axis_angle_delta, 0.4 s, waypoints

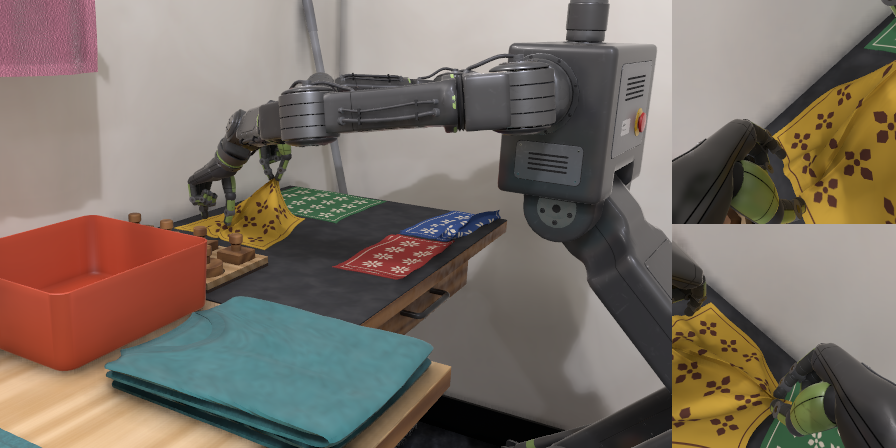R 689 2 860, 0 1 -100, 98 19 0, 0, tips 16 38 123, 19 53 125, 7 45 63, -10 43 56, -22 42 51. L 691 192 803, 1 -1 -100, -100 4 -1, 34, tips 15 -13 124, 15 -80 126, 6 -44 74, -10 -40 66, -21 -39 59. Base. Camera -342 1244 1201, 55 -79 -27, -82 -57 2

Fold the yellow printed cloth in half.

right position: 0.0 0.0 0.0; rotation: 0.37 -0.91 0.19 0.2; gripper: 0.0; thumb: 0.0 1.3 -0.5; index: 0.1 -1.4 -0.6; middle: 0.0 0.0 0.1; ring: 0.0 -0.1 0.1; little: 0.0 0.0 0.0
left position: 0.1 0.0 -0.2; gripper: 3.3; thumb: 0.0 0.0 0.0; index: 0.0 0.0 0.0; middle: 0.0 0.0 0.0; ring: 0.0 0.0 0.0; little: 0.0 0.0 0.0
base: 0.0 0.0 0.0
